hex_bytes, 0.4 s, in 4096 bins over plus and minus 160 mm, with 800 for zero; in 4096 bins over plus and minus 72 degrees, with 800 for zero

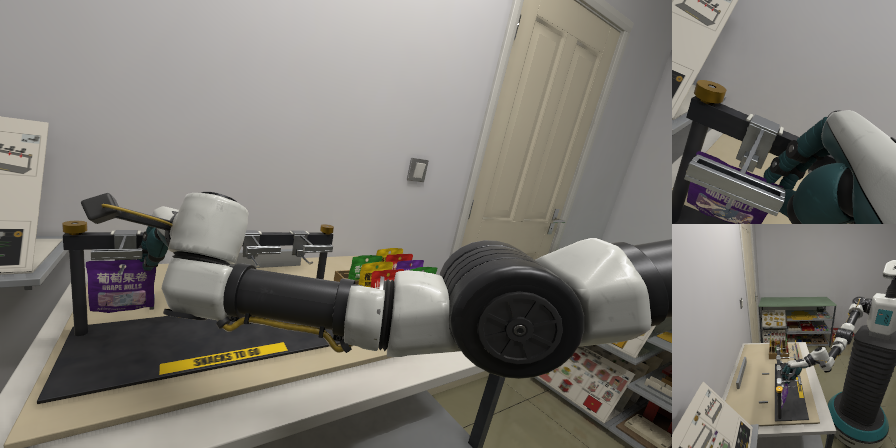R -272 216 468, -48 83 28, -37 -48 80, 0, tips 16 39 124, 25 54 127, 6 54 125, -10 43 56, -22 41 51. Base. Camera 1230, 3 24 97, 99 -14 0

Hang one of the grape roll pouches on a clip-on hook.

800800800800800800EFC7FF7DF80280383680680382F802800800800800800800800800800
